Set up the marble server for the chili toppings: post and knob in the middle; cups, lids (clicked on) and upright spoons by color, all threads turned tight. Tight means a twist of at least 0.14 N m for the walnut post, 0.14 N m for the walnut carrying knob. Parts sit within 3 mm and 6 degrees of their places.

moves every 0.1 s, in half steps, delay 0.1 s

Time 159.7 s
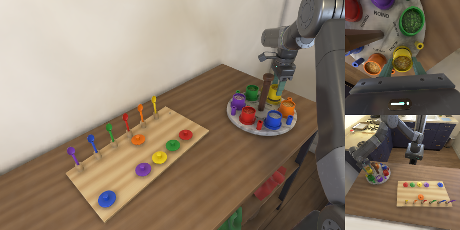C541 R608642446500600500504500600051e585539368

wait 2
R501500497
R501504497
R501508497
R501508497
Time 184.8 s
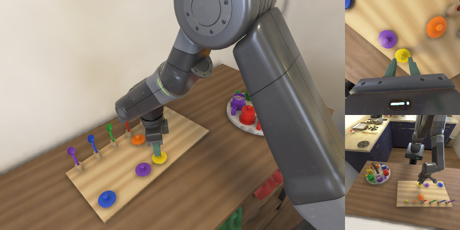C541 R483645374500600500491500600032e521518323

hold
hold
hold
R503518501
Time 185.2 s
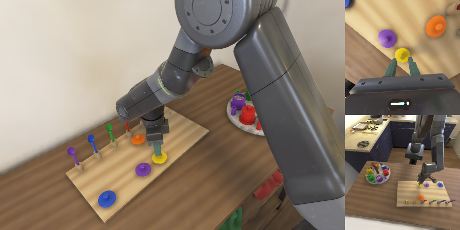C541 R483645374500600500491500600032e521518323

R503536501
R503540501
R502532499
R502518499
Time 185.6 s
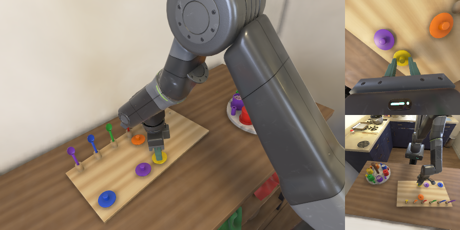C541 R484652374500600500491500600032e519521325

hold
hold
R502498499500500500468
hold
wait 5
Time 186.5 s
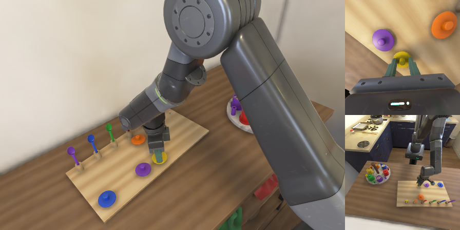C541 R483653374500600500491500600032e518523326

hold
hold
hold
R503496501
R504484502
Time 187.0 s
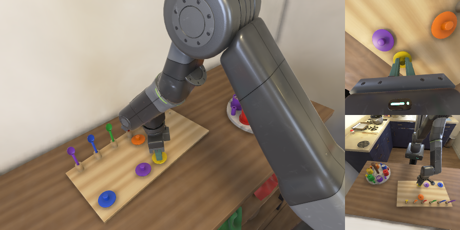C541 R484653374500600500491500600014e518523326

R507468507
R515450526
R524440546
R535440566
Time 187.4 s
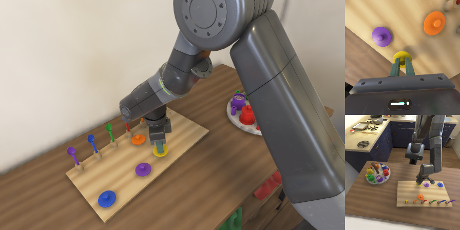C541 R486645378500600500491500600014e521520326

R545446576
R551454581
R555462581
R560468580
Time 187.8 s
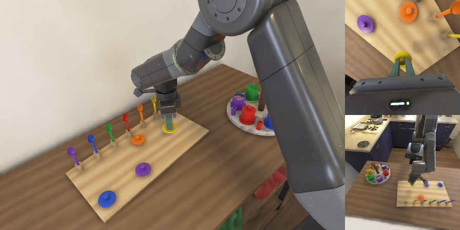C541 R495634395500600500491500600014e529518331

R564472580
R568476577
R571480575
R576484572
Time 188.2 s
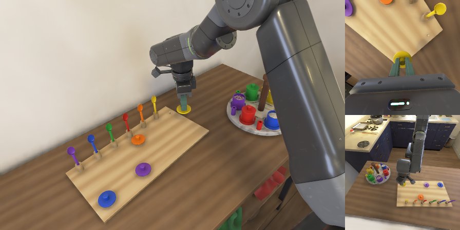C541 R509629413500600500491500600014e537519339

R580486567
R583490562
R587494559
R589496555
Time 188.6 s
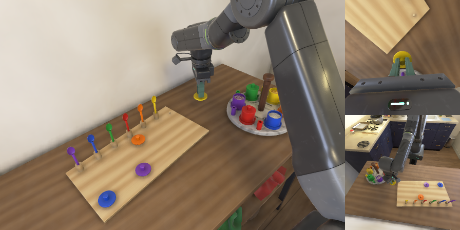C541 R527626428500600500491500600014e544523347

R593498550
R595498544
R596498538
R599498531
